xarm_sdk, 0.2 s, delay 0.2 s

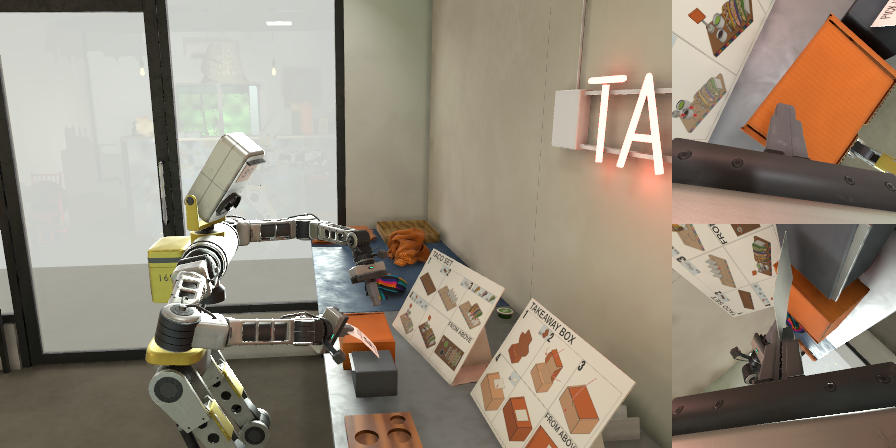R 445 -246 160, 57 75 -34, -49 -2 -87, 0. L 551 2 140, 22 -45 -87, -89 -45 0, 0. Base. Camera 366 -1575 757, 4 97 -22, 100 -4 -2
right.set_servo_cartesian([445.3, -246.5, 160.2, -111.1, 20.9, -45.1])
right.set_gripper_position(2)
left.set_servo_cartesian([550.7, 1.7, 140.2, 179.8, -30.0, -63.0])
left.set_gripper_position(0)
base.move(0.0, 0.0, 0.0)

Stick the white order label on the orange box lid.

right.set_servo_cartesian([458.7, -167.0, 162.9, -107.8, 18.3, -44.4])
right.set_gripper_position(1)
left.set_servo_cartesian([551.1, 1.4, 140.1, 179.8, -30.0, -63.0])
base.move(-0.2, -0.1, 0.0)
